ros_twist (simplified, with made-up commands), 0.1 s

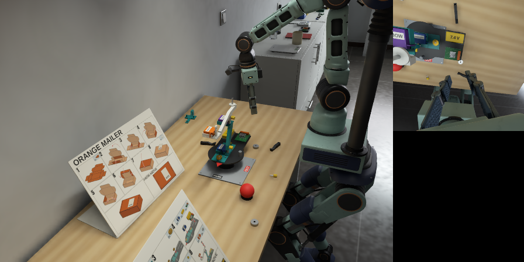R 333 22 217, -13 -5 -99, 41 -91 -1, 43. Base. Camera -34 1288 865, 39 -77 -50, -90 -43 -4

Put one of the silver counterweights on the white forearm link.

twist: {linear: {x: -0.009, y: -0.031, z: -0.269}, angular: {x: 0.00, y: 0.00, z: 0.00}}
gripper: {position: 0.043}
cmd_vel: {linear: {x: 0.000, y: 0.000}, angular: {z: 0.00}}
